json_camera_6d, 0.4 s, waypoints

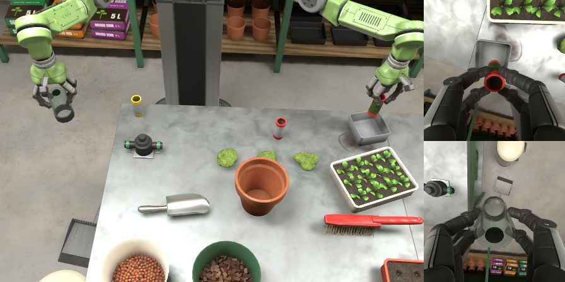R -452 -124 1313, -2 60 80, -99 8 -9, 39, tips 19 -27 145, 18 28 146, -18 26 146, -18 -25 145. L 539 -140 1420, -3 60 80, -95 24 -21, 10, tips 19 13 146, 18 -13 146, -18 -13 146, -18 13 146. Base. Camera 2110, 2 -60 -80
{"right": {"position": [-0.452, -0.124, 1.313], "rotation": [0.114, 0.797, -0.593, -0.993, 0.078, -0.086], "gripper": 0.039, "thumb": [0.019, -0.027, 0.145], "index": [0.018, 0.028, 0.146], "middle": [-0.018, 0.026, 0.146], "ring": [-0.018, -0.025, 0.145]}, "left": {"position": [0.539, -0.140, 1.420], "rotation": [0.322, 0.763, -0.560, -0.946, 0.244, -0.212], "gripper": 0.010, "thumb": [0.019, 0.013, 0.146], "index": [0.018, -0.013, 0.146], "middle": [-0.018, -0.013, 0.146], "ring": [-0.018, 0.013, 0.146]}, "base": [0.000, 0.000, 0.000]}

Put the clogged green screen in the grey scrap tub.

{"right": {"position": [-0.453, -0.123, 1.313], "rotation": [0.114, 0.797, -0.593, -0.993, 0.079, -0.085], "gripper": 0.024, "thumb": [0.018, 0.008, 0.128], "index": [0.021, -0.021, 0.117], "middle": [-0.015, -0.019, 0.121], "ring": [-0.014, 0.018, 0.122]}, "left": {"position": [0.538, -0.135, 1.425], "rotation": [0.322, 0.762, -0.562, -0.946, 0.247, -0.208], "gripper": 0.000, "thumb": [0.018, 0.007, 0.144], "index": [0.019, -0.004, 0.142], "middle": [-0.017, -0.004, 0.143], "ring": [-0.017, 0.004, 0.143]}, "base": [0.000, 0.000, 0.000]}
